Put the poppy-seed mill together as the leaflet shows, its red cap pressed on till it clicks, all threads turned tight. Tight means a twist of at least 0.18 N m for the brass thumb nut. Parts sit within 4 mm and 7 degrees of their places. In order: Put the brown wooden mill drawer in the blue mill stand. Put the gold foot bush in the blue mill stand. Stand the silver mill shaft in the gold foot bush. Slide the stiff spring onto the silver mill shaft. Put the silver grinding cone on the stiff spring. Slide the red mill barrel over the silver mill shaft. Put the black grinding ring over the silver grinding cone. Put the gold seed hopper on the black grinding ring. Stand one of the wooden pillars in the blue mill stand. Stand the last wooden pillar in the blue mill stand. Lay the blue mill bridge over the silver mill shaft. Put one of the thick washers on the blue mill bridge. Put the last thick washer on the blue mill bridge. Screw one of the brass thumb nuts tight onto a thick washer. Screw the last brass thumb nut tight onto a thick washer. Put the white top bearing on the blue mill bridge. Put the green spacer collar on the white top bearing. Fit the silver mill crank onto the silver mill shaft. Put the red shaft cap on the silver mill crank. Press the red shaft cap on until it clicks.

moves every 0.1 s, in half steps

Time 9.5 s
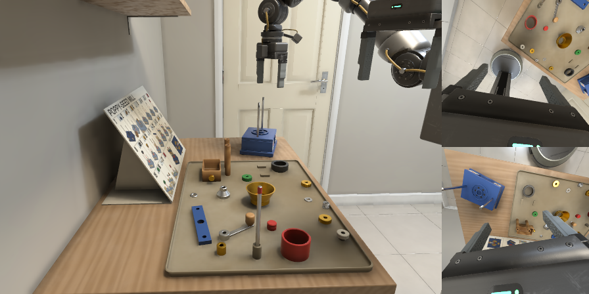C520 R540532491500600500540500409110e597451517 L573516375500600500459500591110e641436349

hold
B505500500
B518500500
B533500500
R489504494 B542500499
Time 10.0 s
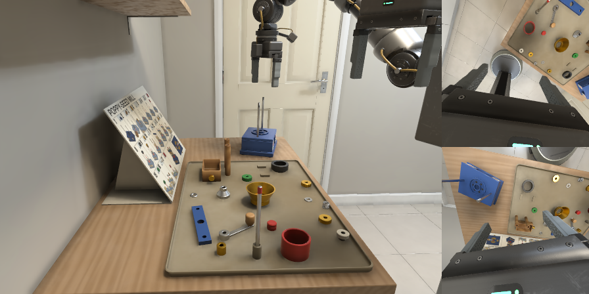C520 R533532488499600500540500409110e591451515 L566515372499600500459500591110e635436346

B540500499
B530500500
B513500502
B502500512
B498500528
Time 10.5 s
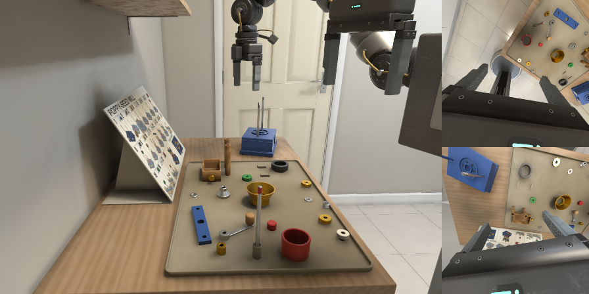C520 R521532481500600500542500409110e578451509 L556516366500600500458500591110e623436341

R510494500 L512494500 B498500540
L494504489 B499500539
B501500526
hold
R507498509
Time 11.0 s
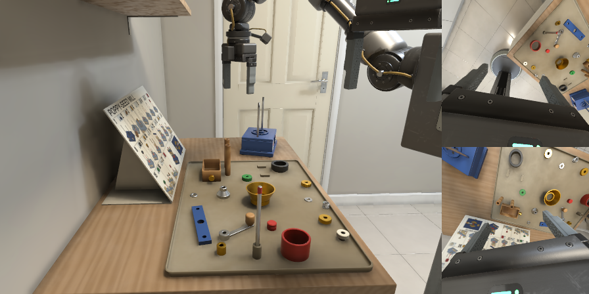C520 R513532465500600500551500414110e567451499 L559516354500600500449500586110e631437337

hold
hold
L499502496
hold
hold
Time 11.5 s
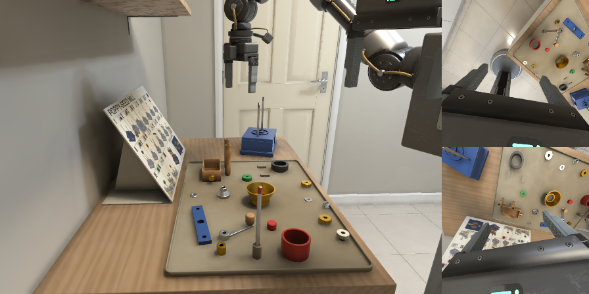C520 R514532466500600500550500414110e568451499 L560516355500600500449500586110e630436337

hold
hold
hold
hold
R498510498e500510500 L498512498e500510500
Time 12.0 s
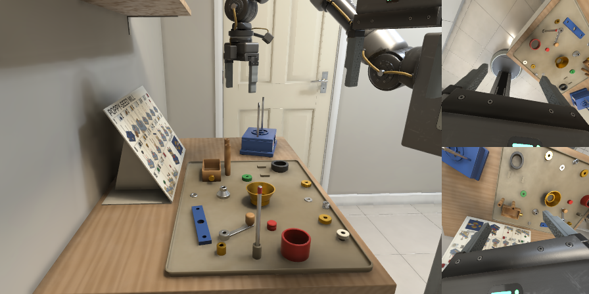C520 R515532467500600500550500414110e568451499 L560516355500600500449500586110e630436337

R500526500e500526500 L500526500e500528500
R502540500e500540500 L502540500e500540500
R500544500e500544500 L500542500e500544500
R500536500e500538500 L500536500e502538500
R500520500e502522500 L500520500e502522500
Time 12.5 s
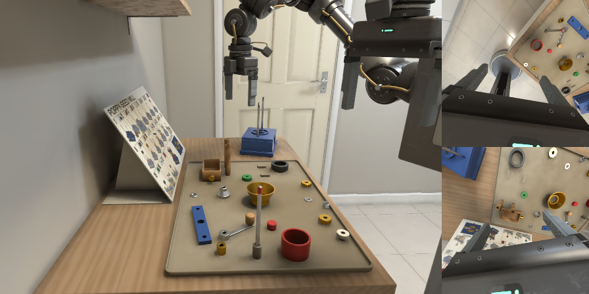C520 R514542467500600500550500414110e568461499 L560526355500600500449500586110e630446337

hold
hold
hold
hold
R493492493500486500495
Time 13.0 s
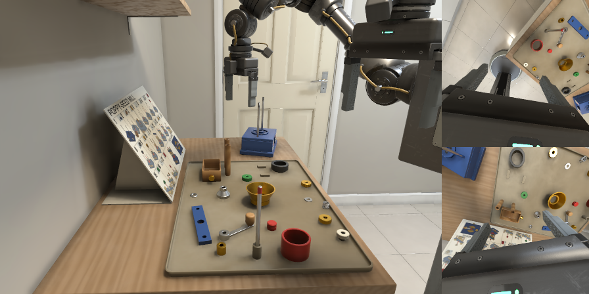C520 R514542467500600500551500414110e568461499 L560526355500600500449500586110e630446337

R486488486500472500481
R472502471500462500500
R460528459500458500481
R450554458500452500500
R447576462500446500478
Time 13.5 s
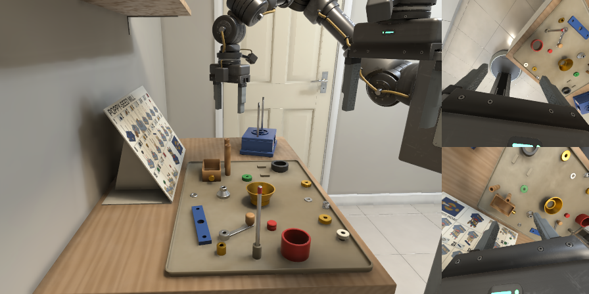C520 R505548458500600500580500439067e560461490 L560526355500600500449500586110e630446337

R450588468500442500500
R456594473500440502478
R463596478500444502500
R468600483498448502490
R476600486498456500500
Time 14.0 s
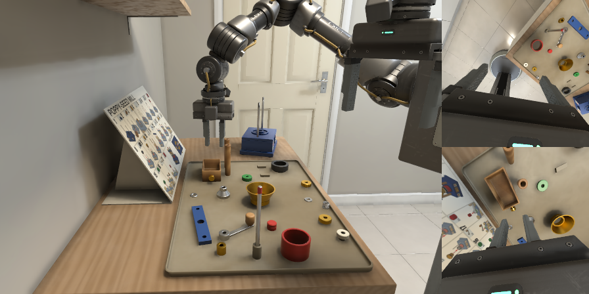C520 R495573452501600500599499485032e545472481 L560526355500600500449500586110e630446337

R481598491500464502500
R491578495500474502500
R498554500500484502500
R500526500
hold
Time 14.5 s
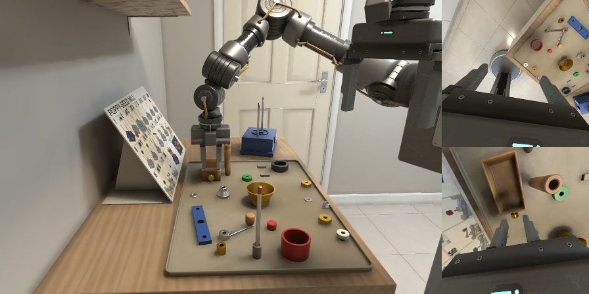C520 R493589451500600500600500502032e538481478 L560526355500600500449500586110e630446337

hold
hold
R497486504
R495474507
R487480516
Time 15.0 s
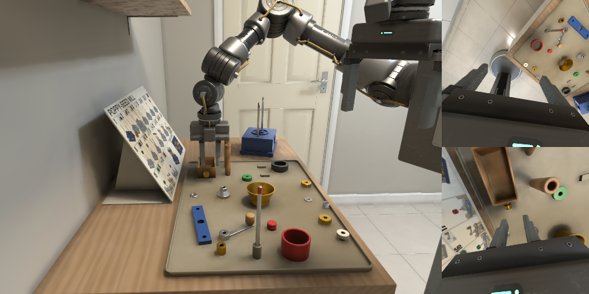C520 R492585452500600500600500502032e539480478 L560526355500600500449500586110e630446337

R482496524
R482514524
R487524520
R494518511
hold
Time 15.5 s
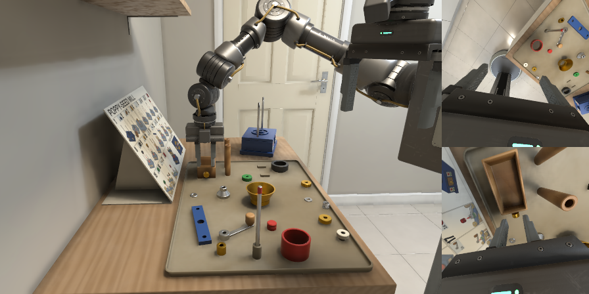C520 R488589457500600500600500502032e538483479 L560526355500600500449500586110e630446337

hold
hold
hold
R500520500
R500538500498498500500
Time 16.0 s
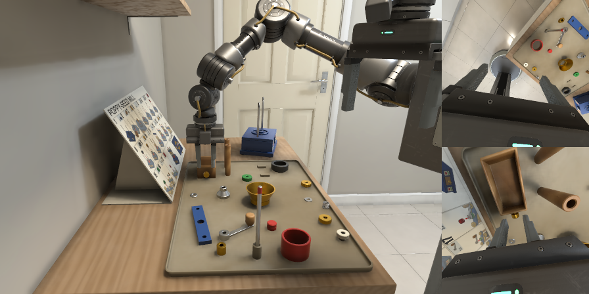C520 R489591457500600500600500502032e537483479 L560526355500600500449500586110e630446337

R500548502
R500544500500500500500
R502532500
R500518500
hold
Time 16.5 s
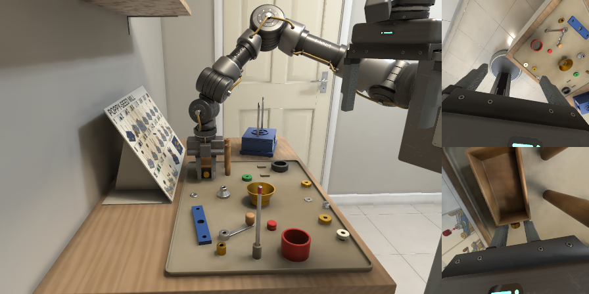C520 R489600457500600500600500502032e534489479 L560526355500600500449500586110e630446337

hold
hold
R500500498500500500476
hold
hold
hold
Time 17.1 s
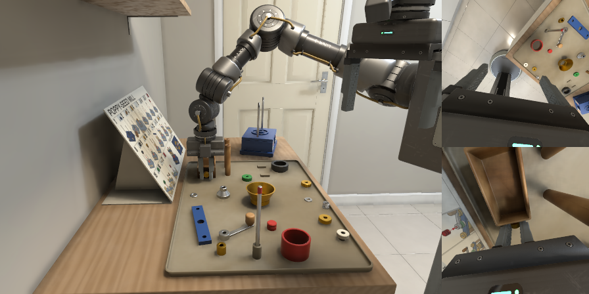C520 R489600457500600500600500502017e534490479 L560526355500600500449500586110e630446337

hold
hold
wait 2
R502468500500496500500
R504434501500492500500
R510406500500486500500
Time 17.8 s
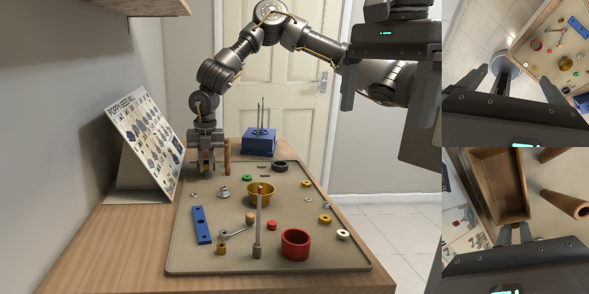C520 R489591457500600500600500506016e536485479 L560526355500600500449500586110e630446337

R520394501498482500500
R532390501496478499500
R548398503494472497500
R564412502494468497500e562452546
R578424504492464497500
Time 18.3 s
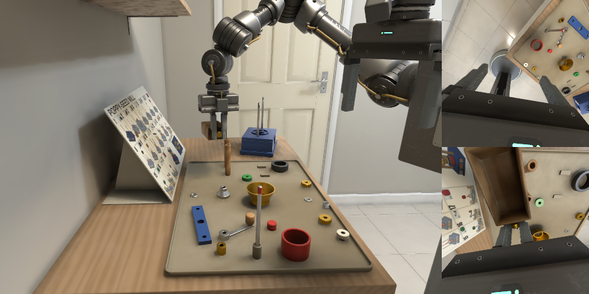C520 R501565457501600495595501530016e550469487 L560526355500600500449500586110e630446337

R588442505491462495500
R598458509491462495500
R604474522493464495500
R606486534495464495500
R604498548499466496500
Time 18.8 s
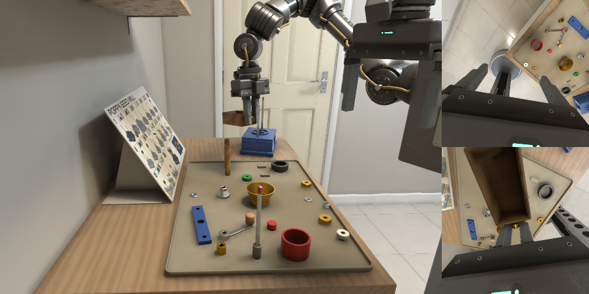C520 R526557463507599489580501559016e569464504 L560526355500600500449500586110e630446337

R598508558500468498500
R593516565502472500500
R591522569502476500500
R586526574504478501500e580514547
R581530577506478503500e583510539
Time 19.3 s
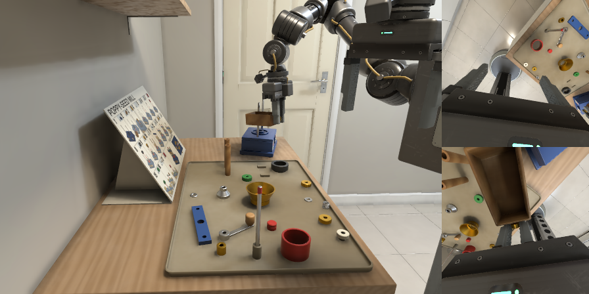C520 R550562481508599492565501576016e590468520 L560526355500600500449500586110e630446337

R577532579506480503500e586512535
R575534578505480505500e588516534
R575536580505480505500e591518528
R572538582505480505500
R571538580505480505500
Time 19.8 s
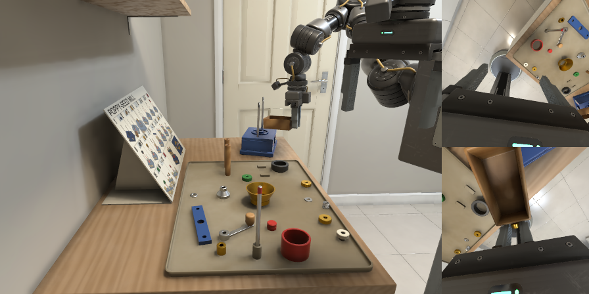C520 R569571501504600497550501587016e613473528 L560526355500600500449500586110e630446337

R569538577505478507500
R569542575503474507500 L500500498
R564544569503472505500
R545538549504476503500
R524528528504482503500
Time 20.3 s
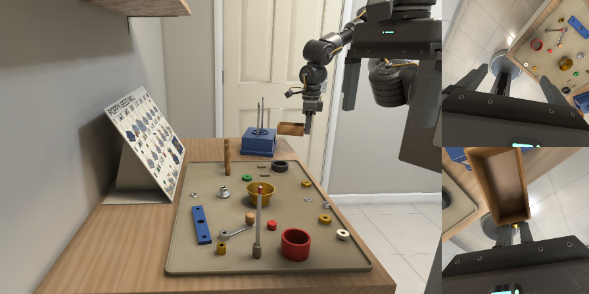C520 R584582518500600499530500596016e635482532 L561526355500600500449500586110e630446337

R508514511502488500500
hold
hold
hold
R500522498
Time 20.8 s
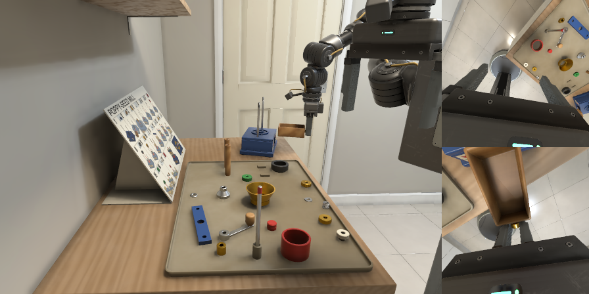C520 R585584519500600500526500597016e636484532 L560526355500600500449500586110e630446337

R498546498
R498554500
R498548502
R494532501
R490516500
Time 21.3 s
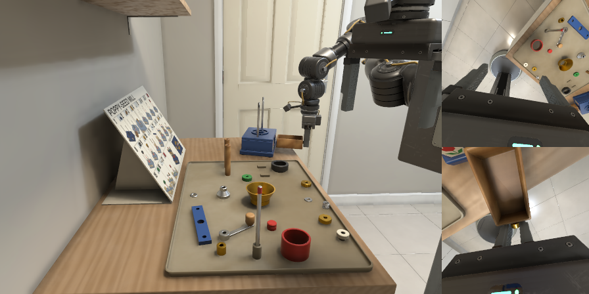C520 R584595519500600500526500597016e632492537 L560526355500600500449500586110e630446337

R483506504
R479502505
R479500507
R483498505
R490498502
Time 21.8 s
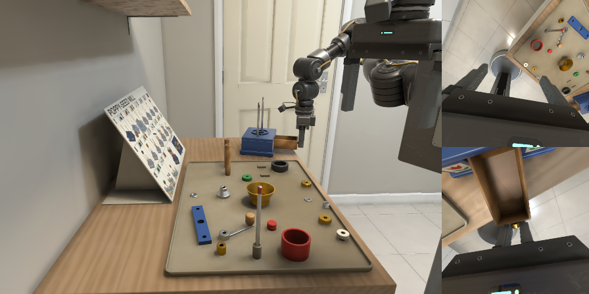C520 R579596520500600500526500597016e627493538 L560526355500600500449500586110e630446337

hold
hold
hold
R472500508
R443500516
R420500520
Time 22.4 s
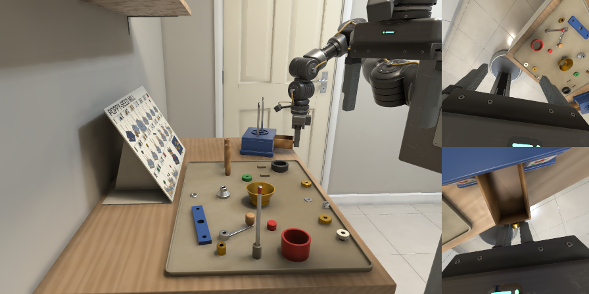C520 R573596522500600500526500597016e622494539 L561526355500600500449500586110e630446337

R416502522e434520508
R431502518
R452500513
R472500508
R483500504
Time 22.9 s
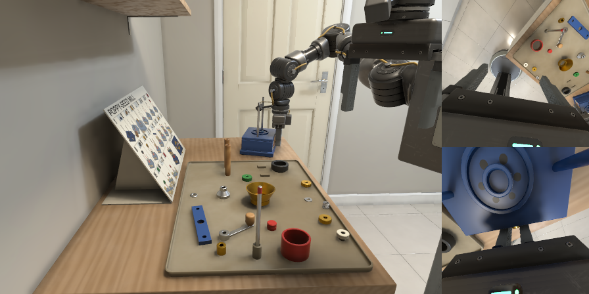C520 R557596526500600500526500597016e609498540 L560526355500600500449500586110e630446337

R492500501
hold
hold
hold
R498502502500500500510
hold
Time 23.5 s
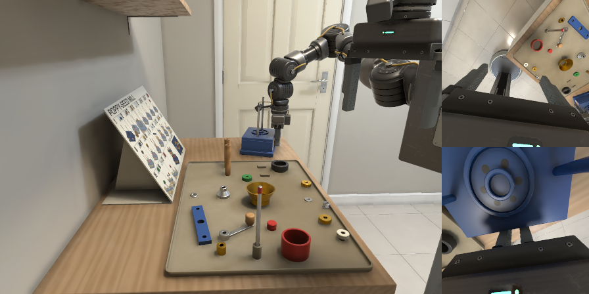C520 R557596526500600500527500596016e609498540 L561526355500600500449500586110e630446337

hold
hold
hold
hold
R498488502
R498468502
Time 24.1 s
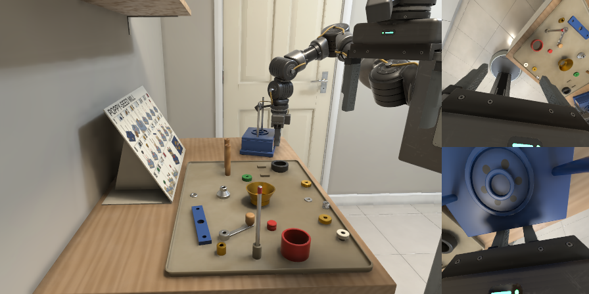C520 R557595526500600500527500596026e609497540 L560526355500600500449500586110e630446337

R496446501
R498430500
R503428494
R508434487502500502500e525450482
R515458484e519456481
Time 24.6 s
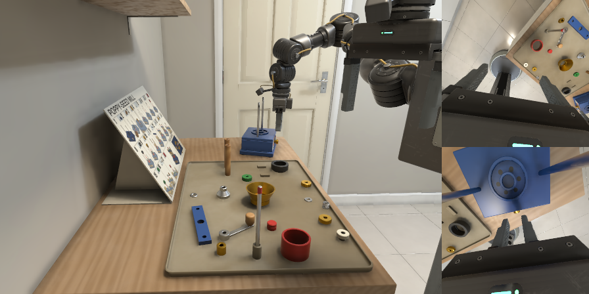C520 R557579524499600500527500596026e613488537 L560526355500600500449500586110e630446337

R515484482500500500500
R510500485
hold
hold
hold
hold
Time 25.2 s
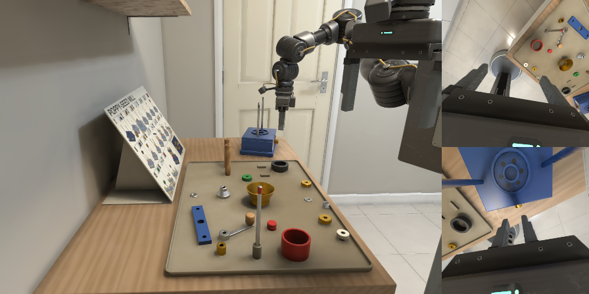C520 R559578522500600500527500596026e615485535 L560526355500600500449500586110e630446337

R502496498 L502498498
R502492500e498490500 L500492500e500490500
R500482500e498480500 L500482500e498480500
R500472500e498472500 L500472500e498472500
R500462498e498464500 L502464500e500464500
